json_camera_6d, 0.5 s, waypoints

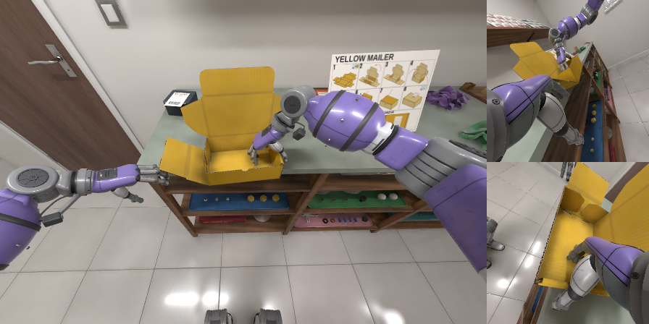R 88 -5 560, 28 65 70, -94 5 33, 86, tips 15 -7 123, 21 93 126, 4 95 125, -12 92 122. L -276 87 492, 37 46 81, -82 57 5, 88, tips 15 4 125, 21 -97 126, 4 -101 126, -13 -101 122. Base. Head 0 50. Camera 1316, 0 -64 -77
{"right": {"position": [0.088, -0.005, 0.560], "rotation": [-0.180, 0.755, -0.630, -0.943, 0.050, 0.329], "gripper": 0.086, "thumb": [0.015, -0.007, 0.123], "index": [0.021, 0.093, 0.126], "middle": [0.004, 0.095, 0.125], "ring": [-0.012, 0.092, 0.122]}, "left": {"position": [-0.276, 0.087, 0.492], "rotation": [0.440, 0.682, -0.584, -0.818, 0.572, 0.051], "gripper": 0.088, "thumb": [0.015, 0.004, 0.125], "index": [0.021, -0.097, 0.126], "middle": [0.004, -0.101, 0.126], "ring": [-0.013, -0.101, 0.122]}, "base": [0.000, 0.000, 0.000], "head": [0.000, 0.874]}

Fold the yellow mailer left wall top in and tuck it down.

{"right": {"position": [0.089, 0.003, 0.567], "rotation": [-0.180, 0.753, -0.633, -0.935, 0.069, 0.347], "gripper": 0.084, "thumb": [0.016, -0.002, 0.124], "index": [0.021, 0.098, 0.125], "middle": [0.004, 0.095, 0.125], "ring": [-0.012, 0.092, 0.122]}, "left": {"position": [-0.277, 0.029, 0.517], "rotation": [0.270, 0.734, -0.623, -0.836, 0.499, 0.227], "gripper": 0.074, "thumb": [0.015, -0.003, 0.125], "index": [0.021, -0.090, 0.126], "middle": [0.004, -0.093, 0.126], "ring": [-0.013, -0.090, 0.122]}, "base": [-0.001, 0.000, 0.001], "head": [0.000, 0.873]}
